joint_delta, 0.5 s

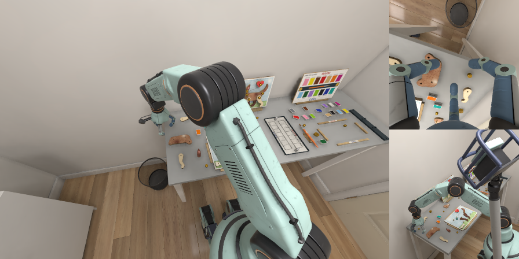R joints -27 39 78 -6 54 41, 508 270 68, 1 0 -100, 98 -19 1, 62, tips 0 -39 141, 34 19 141, -34 19 141. Torso joints 228. Base. Camera 46 195 665, 57 -12 -81, -21 -98 0

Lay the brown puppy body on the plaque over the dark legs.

R505466581500455893501t500499500i500500500m500500500 B500500500
